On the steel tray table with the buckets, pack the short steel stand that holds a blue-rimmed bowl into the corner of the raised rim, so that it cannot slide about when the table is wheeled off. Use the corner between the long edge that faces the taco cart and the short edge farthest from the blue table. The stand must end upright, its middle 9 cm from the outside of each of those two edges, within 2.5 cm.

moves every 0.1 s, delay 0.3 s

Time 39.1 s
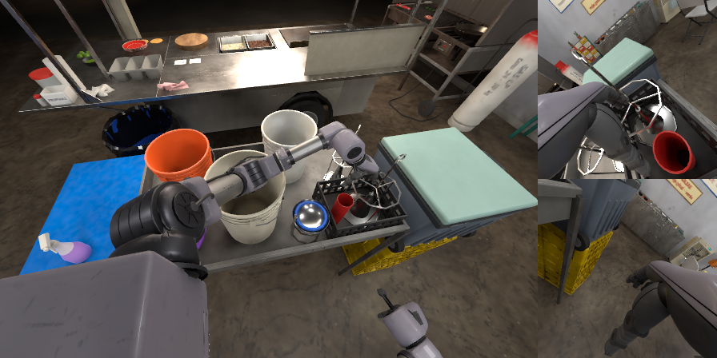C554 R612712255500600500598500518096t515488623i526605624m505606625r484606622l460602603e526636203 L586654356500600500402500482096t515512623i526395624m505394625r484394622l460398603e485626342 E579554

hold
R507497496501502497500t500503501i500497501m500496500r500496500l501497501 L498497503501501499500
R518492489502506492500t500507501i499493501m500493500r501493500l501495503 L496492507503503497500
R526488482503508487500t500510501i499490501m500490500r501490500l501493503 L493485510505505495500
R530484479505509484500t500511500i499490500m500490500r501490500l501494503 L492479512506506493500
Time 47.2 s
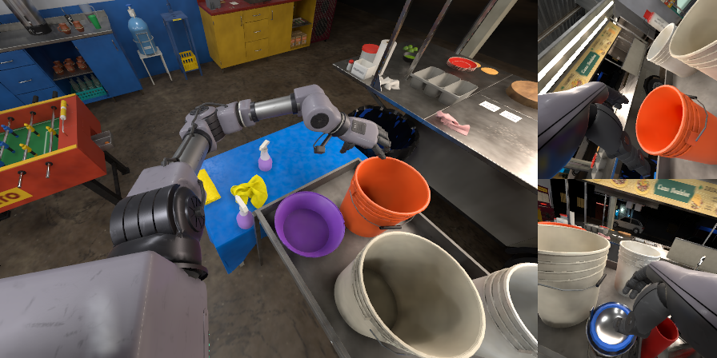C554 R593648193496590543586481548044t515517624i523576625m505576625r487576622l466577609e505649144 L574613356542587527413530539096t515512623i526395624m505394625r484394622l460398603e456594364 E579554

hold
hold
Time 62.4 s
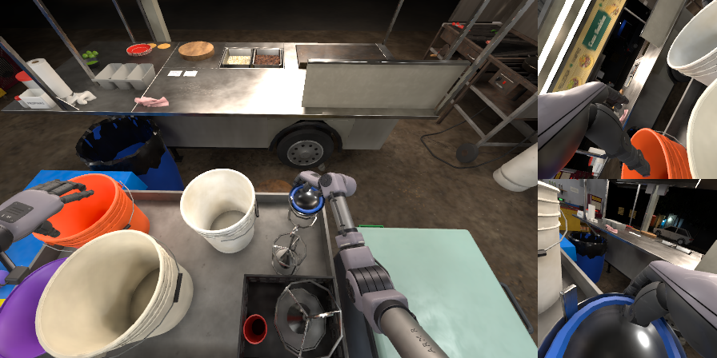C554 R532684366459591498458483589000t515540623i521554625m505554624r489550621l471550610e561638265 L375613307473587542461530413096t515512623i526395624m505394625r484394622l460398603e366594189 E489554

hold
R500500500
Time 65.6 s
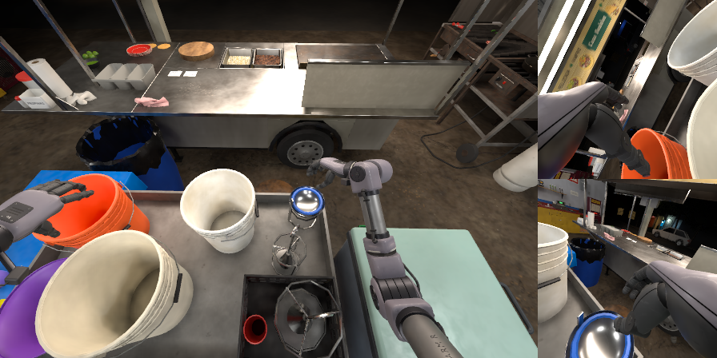C554 R544653358459591499458483589044t515517624i523576625m505577625r487576622l466577609e576640261 L375613307473587542461530413096t515512623i526395624m505394625r484394622l460398603e366594189 E489554

hold
hold
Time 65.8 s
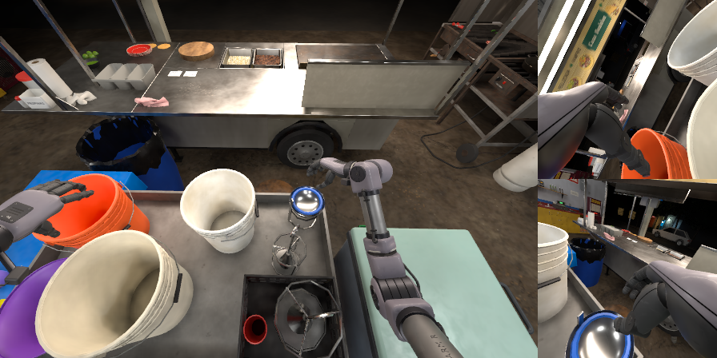C554 R544653358459591498458483589044t515517624i523576625m505577625r487576622l466577609e576640261 L375613307473587542461530413096t515512623i526395624m505394625r484394622l460398603e366594189 E489554

hold
hold
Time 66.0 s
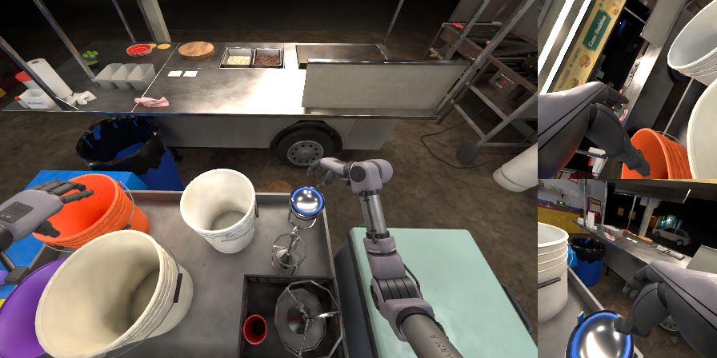C554 R544653358459591498458483589044t515517624i523576625m505577625r487576622l466577609e576640261 L375613307473587542461530413096t515512623i526395624m505394625r484394622l460398603e366594189 E489554

hold
hold
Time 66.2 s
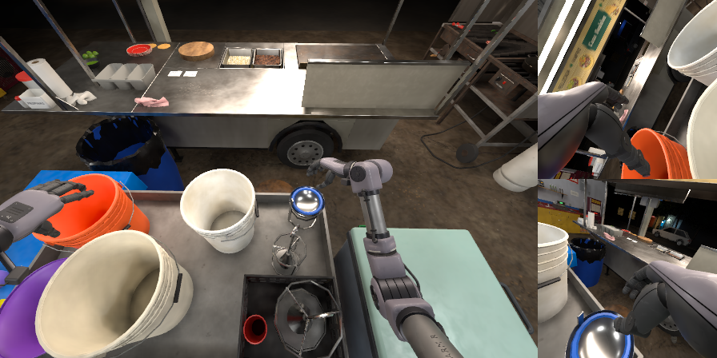C554 R544653358459591498458483589044t515517624i523576625m505577625r487576622l466577609e576640261 L375613307473587542461530413096t515512623i526395624m505394625r484394622l460398603e366594189 E489554

hold
hold
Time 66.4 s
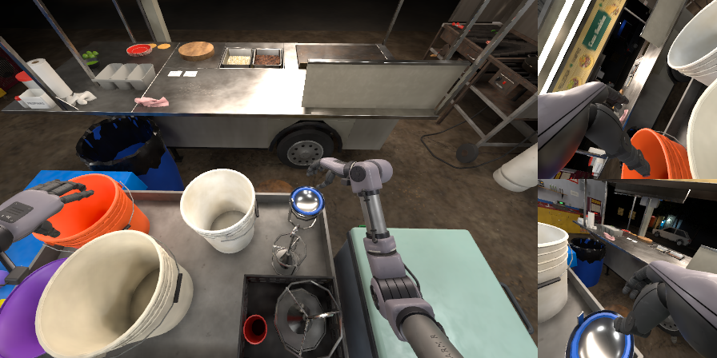C554 R544653358459591498458483589044t515517624i523576625m505577625r487576622l466577609e576640261 L375613307473587542461530413096t515512623i526395624m505394625r484394622l460398603e366594189 E489554

hold
hold
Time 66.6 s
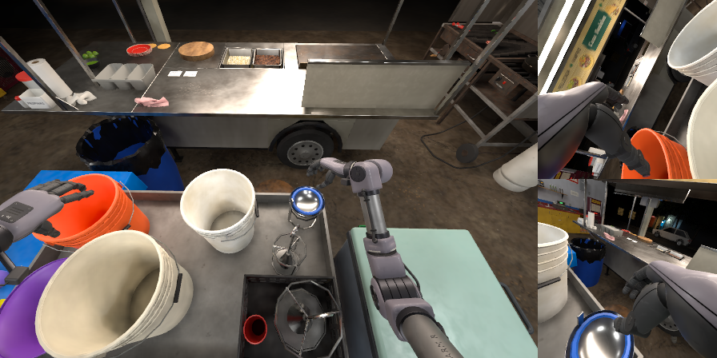C554 R544653358459591498458483589044t515517624i523576625m505577625r487576622l466577609e576640261 L375613307473587542461530413096t515512623i526395624m505394625r484394622l460398603e366594189 E489554

hold
hold
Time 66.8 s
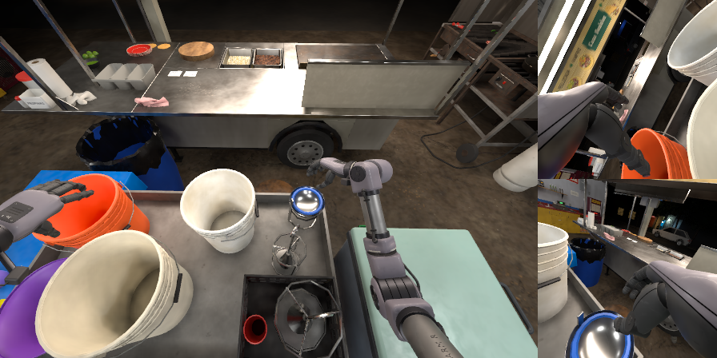C554 R544653358459591498458483589044t515517624i523576625m505577625r487576622l466577609e576640261 L375613307473587542461530413096t515512623i526395624m505394625r484394622l460398603e366594189 E489554

hold
hold
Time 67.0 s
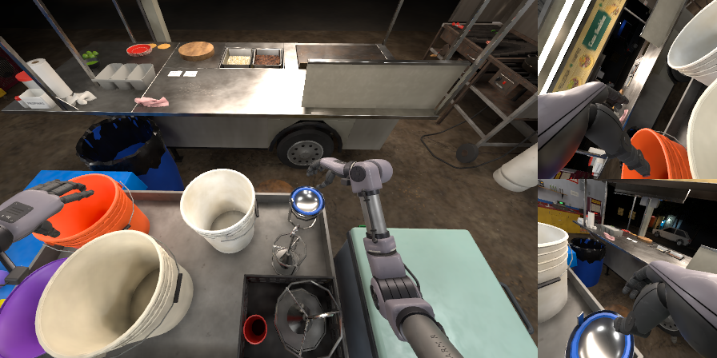C554 R544653358459591498458483589044t515517624i523576625m505577625r487576622l466577609e576640261 L375613307473587542461530413096t515512623i526395624m505394625r484394622l460398603e366594189 E489554

done
